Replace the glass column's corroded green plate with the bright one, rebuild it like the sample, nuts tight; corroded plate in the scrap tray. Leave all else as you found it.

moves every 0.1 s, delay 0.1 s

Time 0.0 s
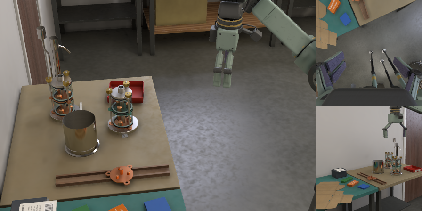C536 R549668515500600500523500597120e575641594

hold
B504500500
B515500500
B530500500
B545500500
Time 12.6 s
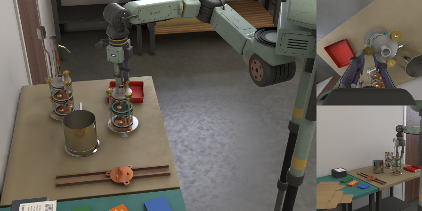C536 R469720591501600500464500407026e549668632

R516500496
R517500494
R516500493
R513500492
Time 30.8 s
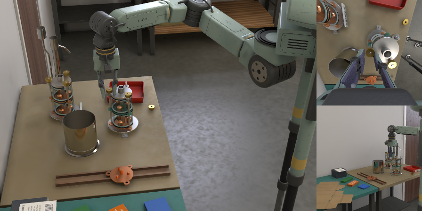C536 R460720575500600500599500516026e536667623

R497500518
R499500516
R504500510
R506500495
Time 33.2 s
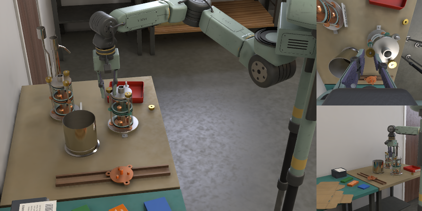C536 R460720575500600500599500516026e536667623

R500500505
hold
R500500500
hold
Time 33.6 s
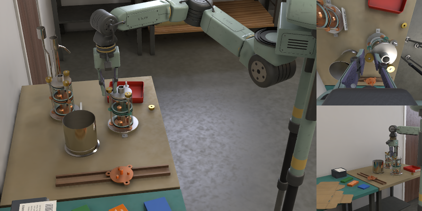C536 R460720578500600500599500516026e537667624

hold
R497500507
R496500514
R499500515
R504500510
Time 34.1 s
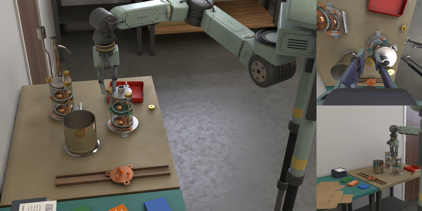C536 R459720581500600500599500516026e538667625

R505500495
R505500480e495503497
R506500472
R505500473
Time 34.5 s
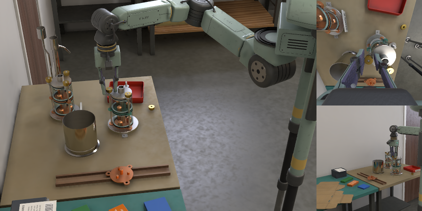C536 R461720578500600500599500516026e538668625

R500500486
R496500500
R494500511
R496500516
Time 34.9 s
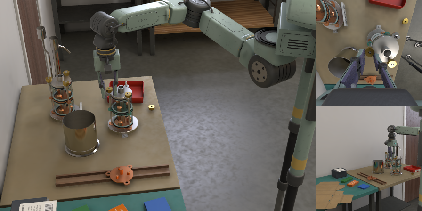C536 R460720574500600500599500516026e536668623

R497500518
R496500519
R500500515
R504500509
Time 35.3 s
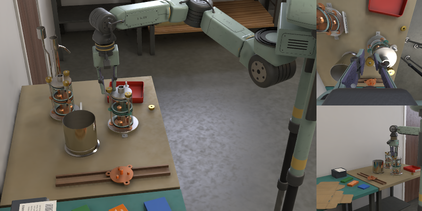C536 R459720582501600500599500516025e538668625

R506500495
R505500480
R505500472
R504499473
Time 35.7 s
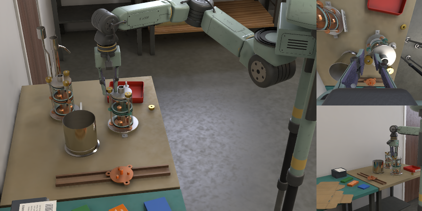C536 R461720578500600500599500516026e538668625

R500499487
R495500501
R496500511
R499500515500501500500
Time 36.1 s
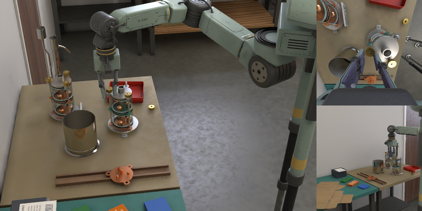C536 R460720574500600500599500516026e535668623

R501499511500507500500
R501499504500515500500
R500499500500524500500
R500498500500529500500
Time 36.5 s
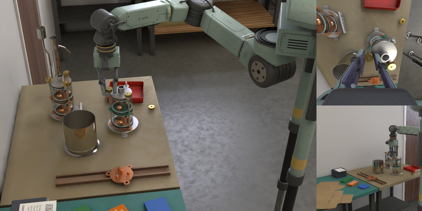C536 R460719578500600500600500495025e537667624

R500498500500526500500
R500498500500520500492
R500499500500512500500
hold
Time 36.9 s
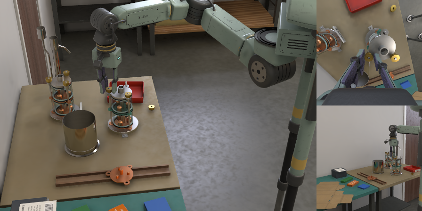C536 R460719578500600500594500465022e538665624

R500500500500491500500
R500500500500477500500
R500500500500463500494
R500500500500453500500
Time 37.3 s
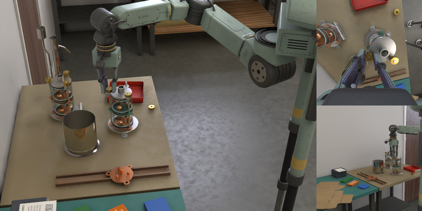C536 R460719578500600500599500487021e537666624

R500500500500449500500
R500500500500448500500
R500500500500449500500
R500500500500448500500
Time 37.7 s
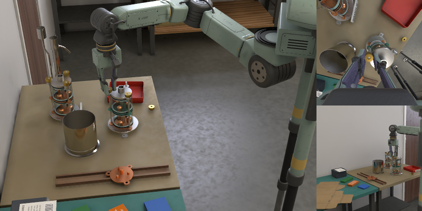C536 R460719578500600500581500559021e537669625

R500500500500448500500
R500500500500448500500
R500499500500449500500
R499499500500449500500
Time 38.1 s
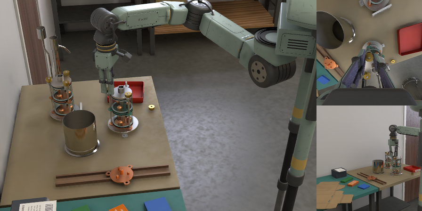C536 R460719578500600500517500598021e537671625

R499499500500458500500
R500499499500469500500
R500499499500481500500
R500499500500491500500
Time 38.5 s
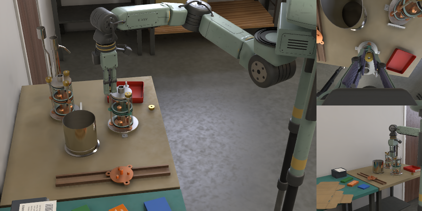C536 R460718578500600500462500592021e536673625

R500499500
R500499500500499500500
hold
hold
R500495500
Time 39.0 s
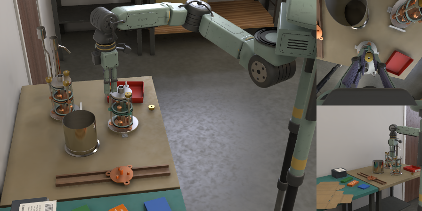C536 R460718578500600500457500590021e536673625

R500490500500501500500
R499487502500504500500
R497487506500509500500
R491490517500517500500
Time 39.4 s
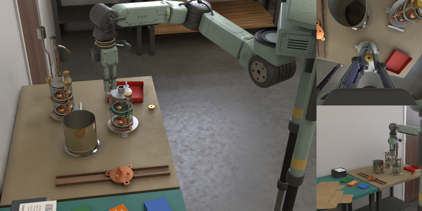C536 R460714578500600500460500591021e536671624

R484494528500525500500
R481498536500528500500
R479501539500530500500
R481511536500534500500
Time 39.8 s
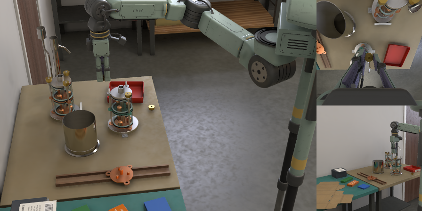C536 R454711589501600500491501600021e535669623

R484523530501537501500
R488536522501539501500
R491546516501542500500
R494550511501540500500
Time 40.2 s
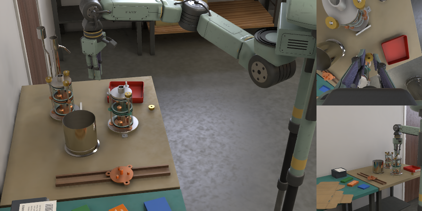C536 R446723603500600499551500586021e533674622

R497551506500538500500e500529503
R499547504500533501500
R499539502500526501500
R500529500500519500500
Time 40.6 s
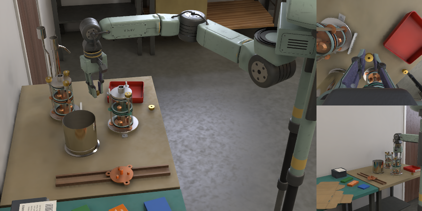C536 R445742605501600500585500553021e533683623

R500520499500511500500
R500519500
R500520500500501500500
R500516500
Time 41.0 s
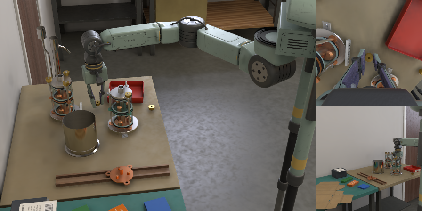C536 R445753605500600500594500535021e533689623

R500510500
hold
hold
R500504500500500500510
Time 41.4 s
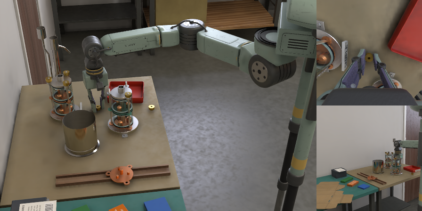C536 R445757605500600500594500535021e533691623

R500504500500500500509
hold
hold
R500497500
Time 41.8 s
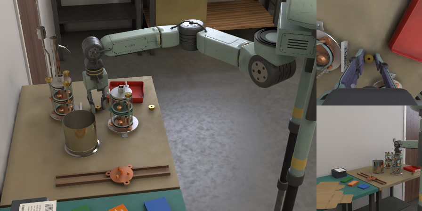C536 R445758605500600500594500535030e533691623

R500491500
R500483500
R500475500
R501466500500498500500
